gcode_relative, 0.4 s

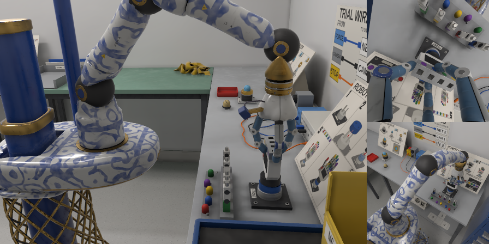R 545 -185 948, 1 1 -100, 6 100 1, 38, tips 0 -35 145, 20 12 145, -18 12 145. Base. Camera 378 -903 1311, -7 93 -37, 100 6 -4

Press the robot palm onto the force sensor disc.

G91 G1 X0.5 Y-0.1 Z5.2 A0.0 B0.0 C0.0 S19.5
M100 (index) 1.2 -0.7 0.8
M100 (middle) -1.5 -2.8 1.4
